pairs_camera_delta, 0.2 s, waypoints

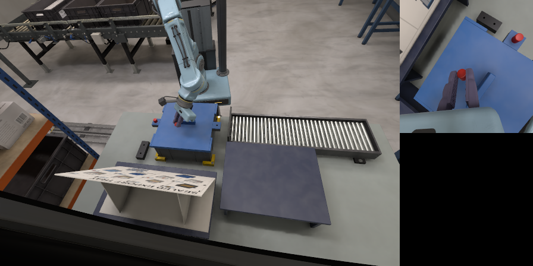R -104 -50 812, -40 77 50, -57 -63 52, 16. Base. Camera 813, -12 -58 -80

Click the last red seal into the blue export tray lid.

position x=+81 y=-18 z=-3 rotation rx=-10.4 ry=-14.5 rz=-1.2 grip=-16 | base forward=+0 left=+1 turn_left=+0.0
